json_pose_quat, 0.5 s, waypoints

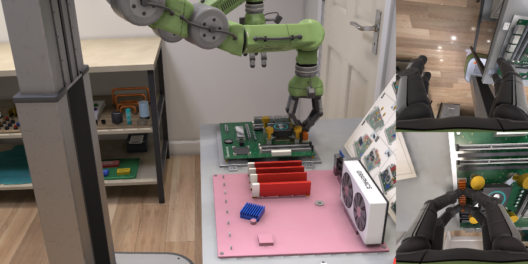R 561 58 52, 1 0 -100, -100 -7 -1, 0, tips 18 -5 146, 18 9 147, -18 10 147, -18 -7 147. L 432 355 170, 0 0 -100, 13 -99 0, 126, tips 18 74 147, 18 -74 147, -18 -74 147, -18 74 147. Base. Camera 368 -1186 588, -8 91 -41, 100 7 -4
{"right": {"position": [0.561, 0.058, 0.052], "rotation": [0.003, -0.732, 0.681, -0.001], "gripper": 0.000, "thumb": [0.018, -0.005, 0.146], "index": [0.018, 0.009, 0.147], "middle": [-0.018, 0.010, 0.147], "ring": [-0.018, -0.007, 0.147]}, "left": {"position": [0.432, 0.355, 0.170], "rotation": [0.000, 0.998, 0.066, 0.000], "gripper": 0.126, "thumb": [0.018, 0.074, 0.147], "index": [0.018, -0.074, 0.147], "middle": [-0.018, -0.074, 0.147], "ring": [-0.018, 0.074, 0.147]}, "base": [0.000, 0.000, 0.000]}

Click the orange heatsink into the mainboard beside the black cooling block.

{"right": {"position": [0.561, 0.059, 0.055], "rotation": [0.001, -0.732, 0.681, 0.001], "thumb": [0.018, 0.015, 0.133], "index": [0.018, -0.024, 0.126], "middle": [-0.018, -0.022, 0.127], "ring": [-0.018, 0.025, 0.125]}, "left": {"position": [0.436, 0.356, 0.168], "rotation": [0.001, 0.998, 0.066, -0.002]}, "base": [0.000, 0.000, 0.001]}
